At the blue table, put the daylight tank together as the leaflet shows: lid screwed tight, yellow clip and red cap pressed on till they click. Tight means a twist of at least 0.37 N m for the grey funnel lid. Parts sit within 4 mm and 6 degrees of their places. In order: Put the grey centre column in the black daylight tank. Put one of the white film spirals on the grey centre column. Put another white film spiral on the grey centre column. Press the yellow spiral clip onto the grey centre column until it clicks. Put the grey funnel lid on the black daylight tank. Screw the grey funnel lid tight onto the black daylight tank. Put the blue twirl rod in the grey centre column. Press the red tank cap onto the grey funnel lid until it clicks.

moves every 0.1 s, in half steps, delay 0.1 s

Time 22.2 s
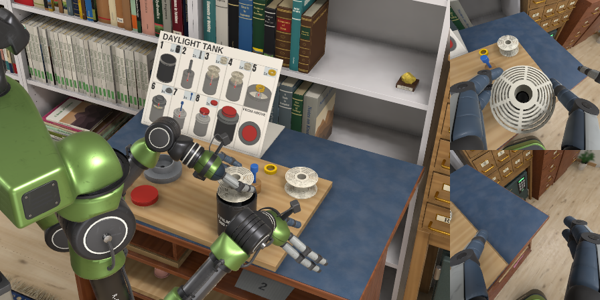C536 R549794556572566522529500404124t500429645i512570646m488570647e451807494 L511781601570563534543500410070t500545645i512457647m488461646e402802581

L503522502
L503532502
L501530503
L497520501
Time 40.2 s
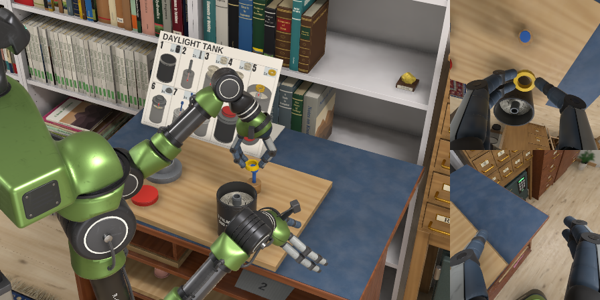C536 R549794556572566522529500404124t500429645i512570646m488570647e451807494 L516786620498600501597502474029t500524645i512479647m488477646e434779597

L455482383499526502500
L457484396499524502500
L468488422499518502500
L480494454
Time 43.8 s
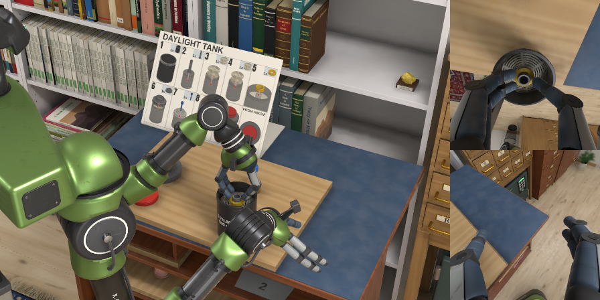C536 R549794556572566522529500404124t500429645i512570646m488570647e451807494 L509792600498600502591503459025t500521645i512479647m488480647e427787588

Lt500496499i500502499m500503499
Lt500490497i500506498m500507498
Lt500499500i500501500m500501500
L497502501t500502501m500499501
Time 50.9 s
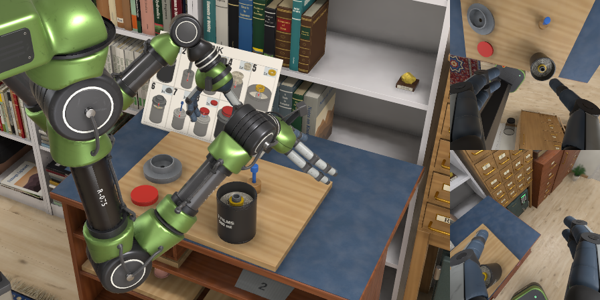C536 R548730556572566522529500404124t500429645i512570646m488570647e451744494 L493749618498600501594502466082t500550646i512451647m488451647e409734591

L438592571500490500500
L436592570501492498500
L436592570501492498500
L436592570501492498500
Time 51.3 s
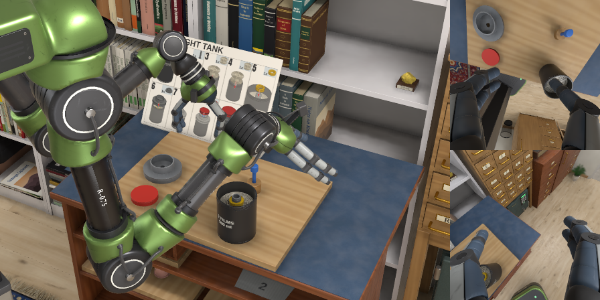C536 R549730556572566522529500404124t500429645i512570646m488570647e451744494 L482767632498600500596502472082t500550646i512451647m488451647e396739590

L436592570500490500500
L438592571500490500500
L438592571500490500500
L438592571503490499500
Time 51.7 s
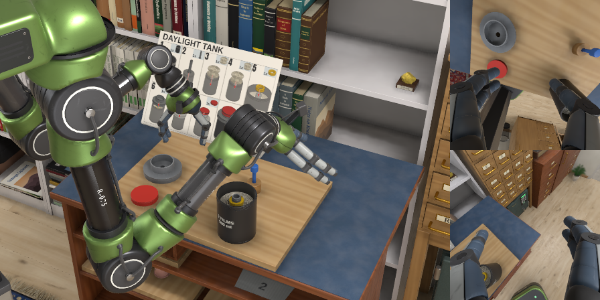C536 R548730556572566522529500404124t500429645i512570646m488570647e451744494 L473781642499600500597501477082t500550646i512451647m488451647e392740591

L436592570503490499500
L437592568501492498500
L442586564501492498500
L450574557501492498500
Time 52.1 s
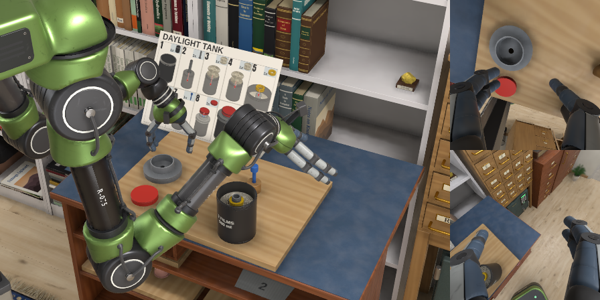C536 R548730556572566522529500404124t500429645i512570646m488570647e451744494 L461798656499600500598501483082t500550646i512451647m488451647e388740594

L463552541
L478526522
L492508507
hold
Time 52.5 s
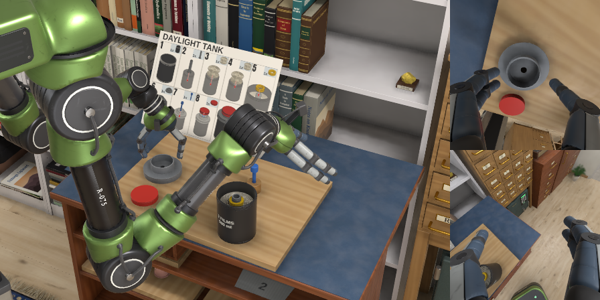C536 R548730557572566522529500404124t500429645i512570646m488570647e451744494 L456807662500600500599500486082t500550646i512451647m488451647e388740596

hold
hold
hold
L498514499
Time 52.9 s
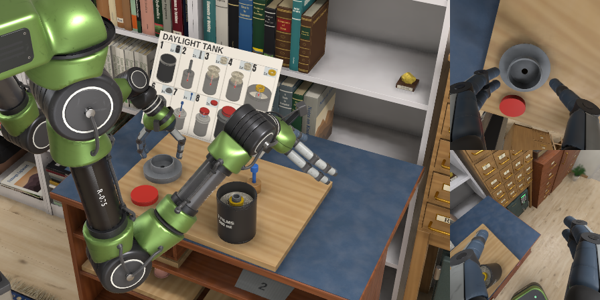C536 R548730556572566522529500404124t500429645i512570646m488570647e451744494 L456807663500600500599500486082t500550646i512451647m488451647e387740596

L499530497
L499542497
L499542497
L499530497
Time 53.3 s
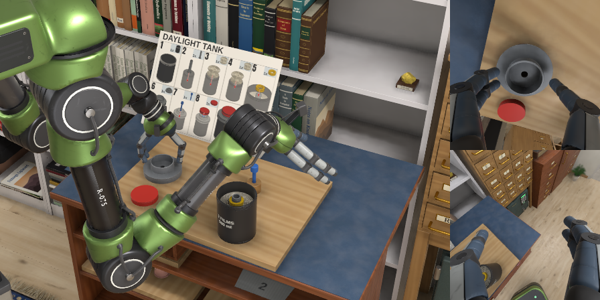C536 R548730556572566522529500404124t500429645i512570646m488570647e451744494 L456813662500600500599500486082t500550646i512451647m488451647e388739597

hold
hold
hold
Lt500496500i500503500m500503500
Lt500495500i500504500m500504500
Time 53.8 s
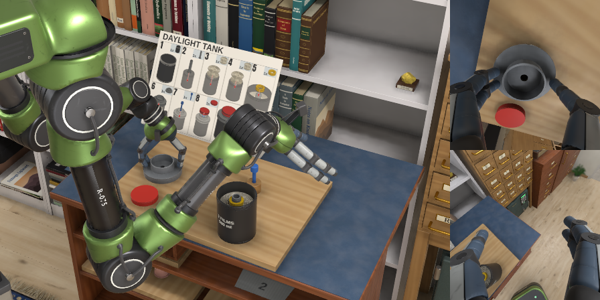C536 R548730556572566522529500404124t500429645i512570646m488570647e451744494 L456815662500600500599500486082t500550646i512451647m488451647e388739597

Li500504500m500504500
Lt500495500i500504500m500504500
Lt500495500i500504500m500504500
Lt500495500i500505500m500505500
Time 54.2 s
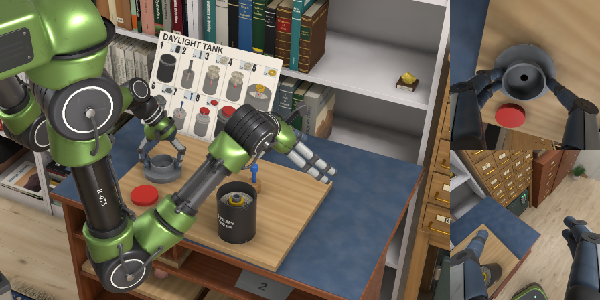C536 R548730556572566522529500404124t500429645i512570646m488570647e451744494 L456815662500600500599500486070t500543646i512456647m488456647e388739597

Lt500495500i500505500m500505500
Lt500495500i500505500m500505500
Lt500499500i500505500m500505500
Lt500497500i500502500m500502500
Lt500490499i500507499m500507499
Lt500484497i500510498m500510498
R496504500 L498494499t500483497i500512498m500512498
R478524506503496495500 L498470499t500483497i500513498m500513498
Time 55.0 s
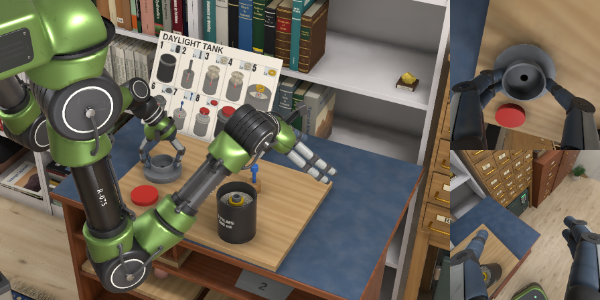C536 R548730556572566522529500404124t500429645i512570646m488570647e451744494 L456815662500600500599500486061t500539646i512461647m488460647e388739597

R458550518505490491500 L499438497m500514498
R434576527508484486500 L505404491
R420592533510482483500 L513388480
R413602536512480482500 L533396457499498502500
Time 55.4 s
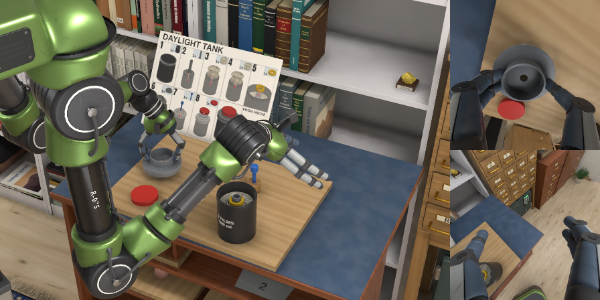C536 R542739560574561528535501406124t500429645i512570646m488570647e438744486 L456805662500600500599500486061t500538645i512461647m488460647e387740594

R413606536512480482500 L554418432499496502500
R415608537512480482500 L572442412499494502500
R415610537512480482500 L581456403500494500500
R415608537513480480500 L585462401500494500500
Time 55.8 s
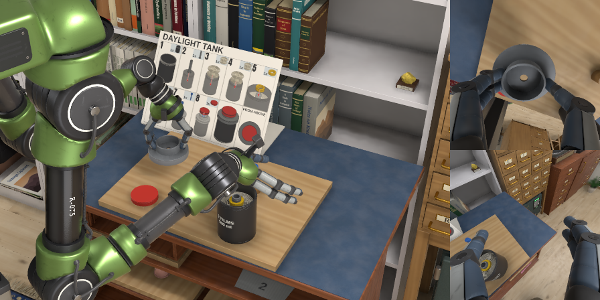C536 R527757567576551540545502411124t500429645i512570646m488570647e425741474 L465791651499600500599501488061t500538645i512461647m488460647e389741590

R413608536513480480500 L585464401500494500500
R413608536511480481500 L583466400500494500500
R413608536511478481500 L583466400499494497500
R414608539511478481500 L583466400499494497500
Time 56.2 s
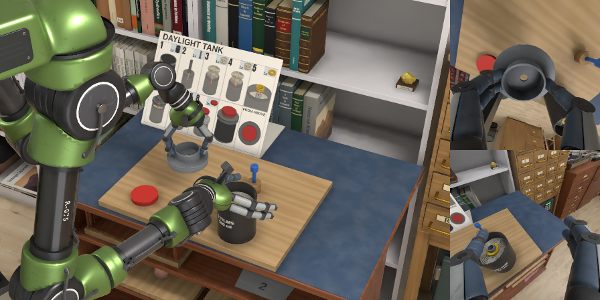C536 R513775574576539552555503417124t500429645i512570646m488570647e424739466 L480786634499600501600501492061t500538645i512461647m488460647e393740587

R414608539512478482500 L583466400498494499500
R417608538512480482500 L583466400500494500500
R420608536510480483500 L583466400500494500500
R440602526508486486500 L583468400500492500500
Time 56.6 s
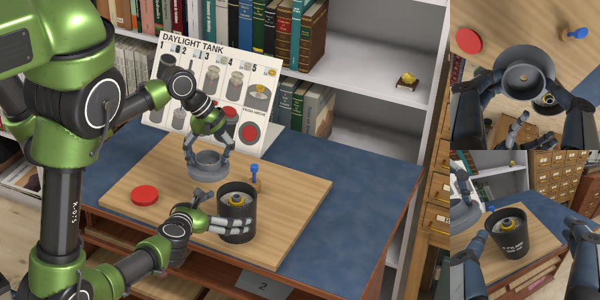C536 R499793581572527563565502424124t500429645i512570646m488570647e431741467 L494780618499600500600501495061t500538645i512461647m488460647e400739584

R461590517506490490500 L580474402
R480560507 L562498422498494499500
L542522446
L520528472
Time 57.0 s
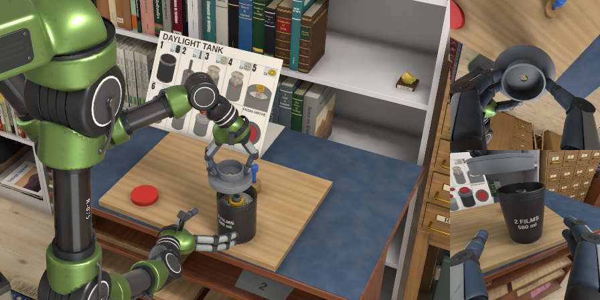C536 R492807584570521568569500428124t500429645i512570646m488570647e436742473 L507778602498600500600502499061t500538645i512461647m488460647e408736581

hold
hold
hold
hold
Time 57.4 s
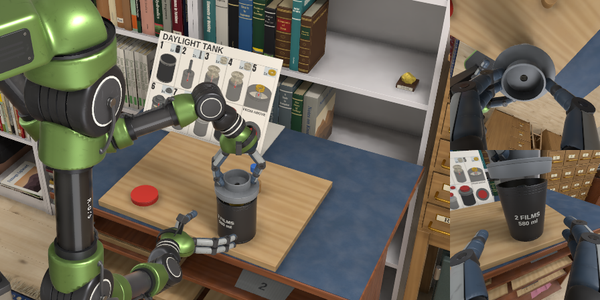C536 R492808584570521568570500428124t500429645i512570646m488570647e436742473 L509781600499600500600501500061t500538645i512461647m488460647e408736581

L498498499501500498500
hold
hold
hold
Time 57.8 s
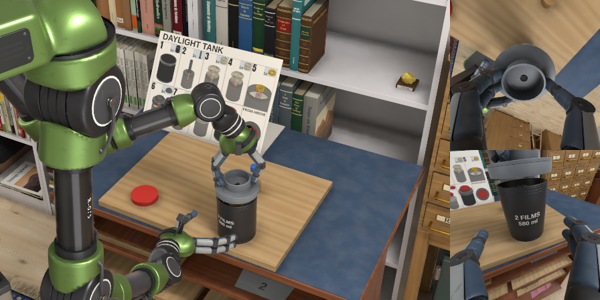C536 R492808584570521568570500428124t500429645i512570646m488570647e436742473 L509781600500600500600500500061t500538645i512461647m488460647e408736581

R511504513 L497508498
R526510528 L497518498
R539512540 L497524498
R544514545 L498522499
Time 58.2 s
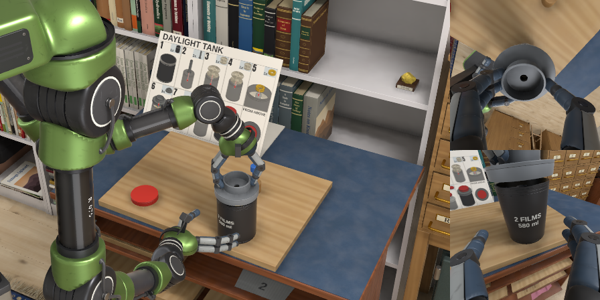C536 R496809588570521568570500428124t500429645i512570646m488570647e437743478 L509783600500600500600500500061t500538645i512461647m488460647e407736581

R545516546 L498518499
R544516545 L498516499
R543514542 L498510499
R540512539
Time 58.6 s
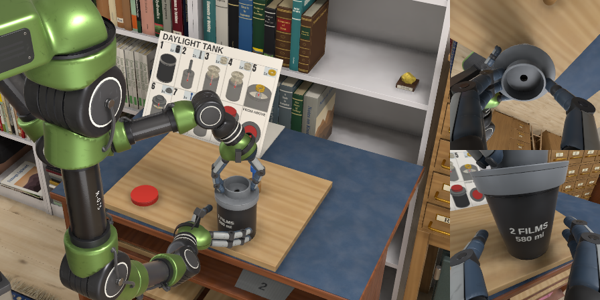C536 R503812595570521568570500428124t500429645i512570646m488570647e442744486 L509786600500600500600500500061t500538645i512461647m488460646e407736581

R528508527
hold
hold
hold
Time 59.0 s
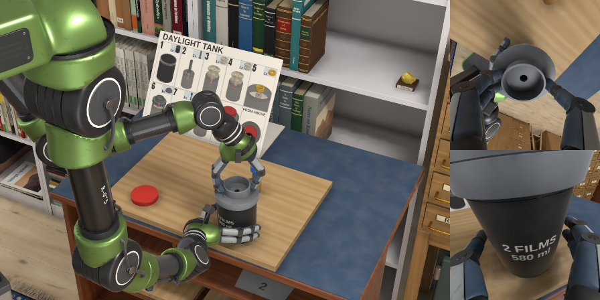C536 R507813599570521568570500428124t500429645i512570646m488570647e446744494 L509786600500600500600500500061t500538645i512461646m488460646e407736581

hold
Rt500506500i500495500m500495500 Lt500476494i500520497m500520497
Lt500470491i500525495m500525495
Rt500505500i500495500m500495500 Lt500469491i500526495m500526495
Rt500505500i500495500m500495500
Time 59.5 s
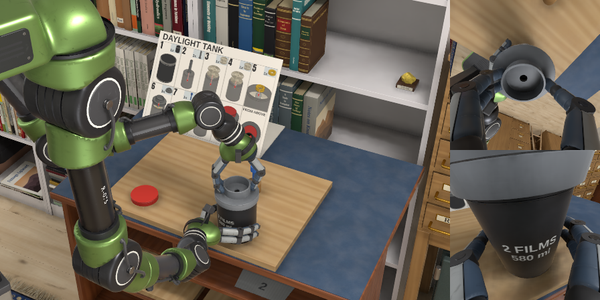C536 R507813599570521568570500428112t500435645i512564647m488564647e446744494 L509786600499600500600501500060t500537645i512461646m488460646e407736581

Rt500505500i500495500m500495500 Lm500527495
Rt500505500i500495500m500495500
Rt500505500i500495500m500495500
Rt500505500i500495500m500495500
Rt500505500i500495500m500495500
Rt500501500i500499500m500495500
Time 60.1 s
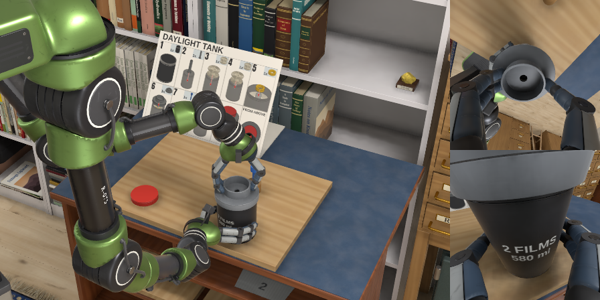C536 R507813599570521568570500428096t500443645i512557647m488556647e446744493 L509786600499600500600501500060t500537645i512461646m488460646e407736581

Rt500512501i500491501m500492501
Rt500525500i500481501m500482501
Rt500535497i500473500m500474500
Ri500473500m500474500
Rt500535496i500471499m500472499 L496502500500524500500
Rt500534497 L496502500500566500500
L496502500500606500500
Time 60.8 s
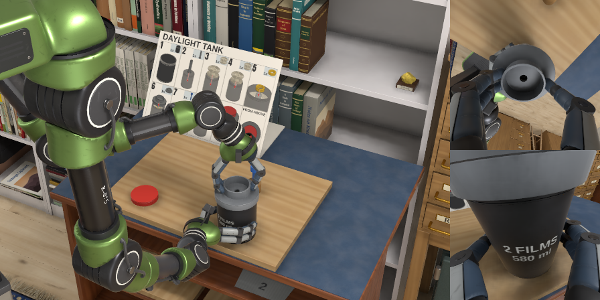C536 R507813599570521568569500428094t500445645i512556647m488556647e446744494 L509786600499600500600501497060t500537645i512461646m488460646e407736581

L497502501498628499500
L497502501498636499500
L498502503497638501500
L498502503497640501500
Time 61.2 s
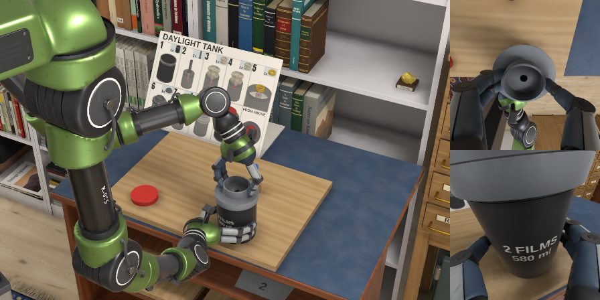C536 R507813599570521568570500428094t500445645i512556647m488556647e446744494 L509786600499600501571501430059t500537645i512461647m488461646e415732586

L498502503497640501500
L499502502497640501500
L497502501497638501500
L497502501497614501500
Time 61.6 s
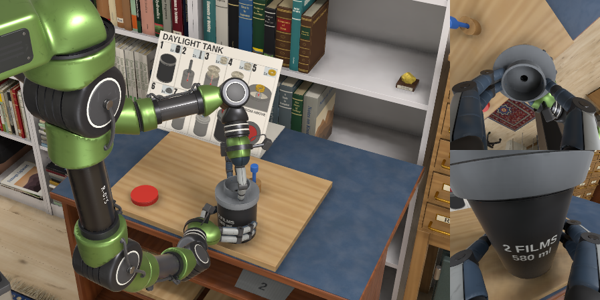C536 R507813599570521568570500428094t500445645i512556647m488556647e446744494 L509786600500600501499501400059t500537645i512462647m488461647e429722591

L497500501499572502500
hold
hold
R497500498
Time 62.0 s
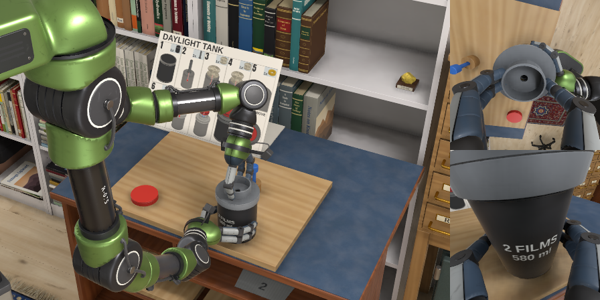C536 R508813599570521568570500428094t500445645i512556647m488556646e446744494 L509786600499600500460500409059t500537645i512462647m488461647e434717591

hold
Lt500476494i500519496m500519496
L499502502500498500500t500492499i500507500m500507500
Lt500501500i500499500m500499500
L496500503500496500500t500502500i500498500m500498500
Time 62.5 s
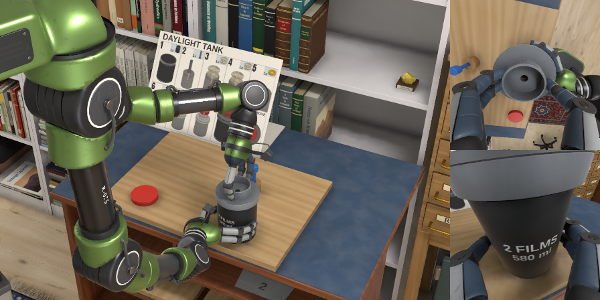C536 R507813599570521568570500428094t500445645i512556647m488556646e446744494 L509786600499600500460500408061t500539645i512462647m488461647e434717591

L495498502500488500500t500502500i500496500m500496500
L495498502500454500500t500502500i500495500m500495500
L496498500501414498500t500504500
L496498500501386498500t500504501i500497500
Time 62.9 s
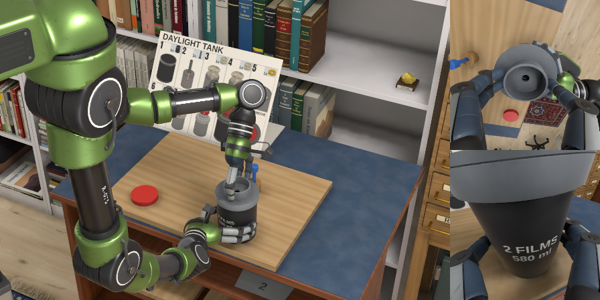C536 R507813599570521568570500428094t500445645i512556647m488556646e446744493 L509787600499600500481500402070t500544645i512457647m488457647e430720591

L496498500501374498500
L497498498500370500500t500501500
L497498498500370500500
L497498496501370498500t500499500
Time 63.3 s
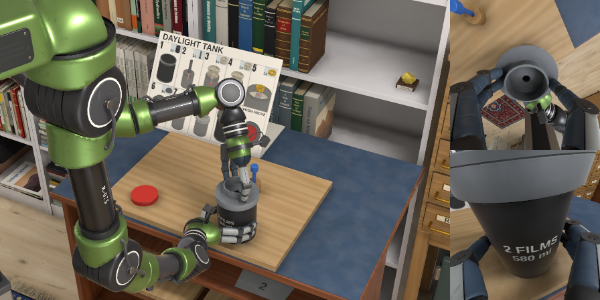C536 R507813599570521568570500428094t500445645i512556647m488556646e446744493 L508786600498600501552501415074t500546645i512456647m488456647e418730588

L497498498501370498500
L497498498501370498500
L497498498501376498500
L499498497502412497500
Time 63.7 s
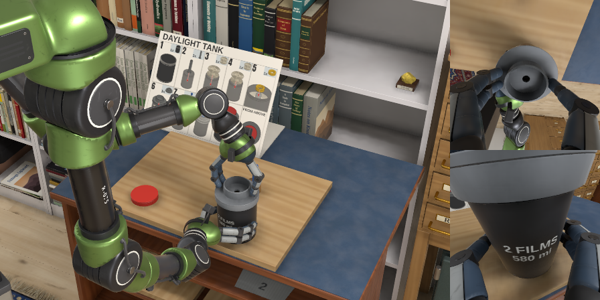C536 R507813599570521568570500428094t500445645i512556647m488556646e446744493 L508786600498600500594502465073t500546645i512456647m488456647e410735584

hold
hold
hold
L498498499500500500500
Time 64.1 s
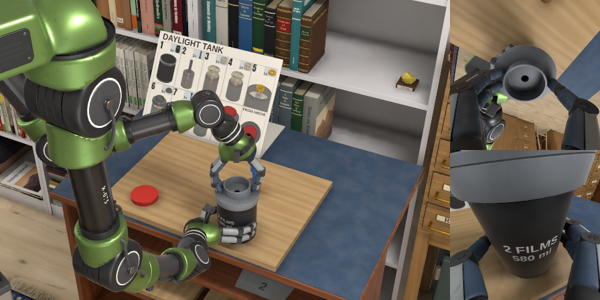C536 R507813599570521568570500428094t500445645i512556647m488556646e446744494 L508786600500600500600500494073t500546645i512456647m488456647e407736581

hold
Lt500495500i500505500m500505500
L497500498
Lt500495500i500505500m500505500
Lt500495500i500505500m500505500
Lt500501500i500505500m500505500
Lt500501500i500501500m500501500
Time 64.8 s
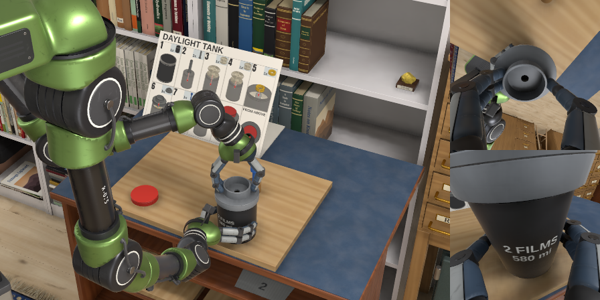C536 R507813599570521568570500428094t500445645i512556647m488556646e446744494 L508786600499600500600501494064t500542646i512461647m488461647e407736581

Lt500488498i500508499m500508499
L498498499t500475495i500516497m500516497
Lt500466491i500523495m500524495
Lt500468491i500523495
L498498499500502500500t500468491i500525494m500525494
L498500499500506500500m500526494
L496502500500530500500
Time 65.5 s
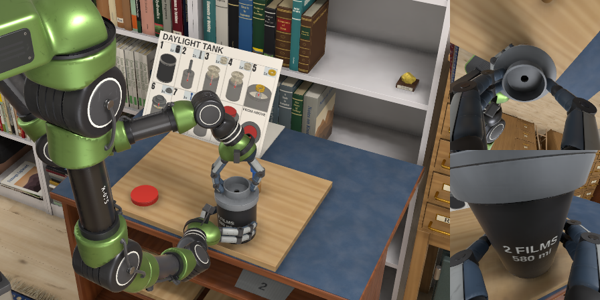C536 R507813599570521568570500428094t500445645i512556646m488556646e446744493 L508786600499600500600501493060t500539645i512463646m488462646e407736581

L496502500500568500500
L496502500500604500500
L497502501498624499500
L497502501498630499500
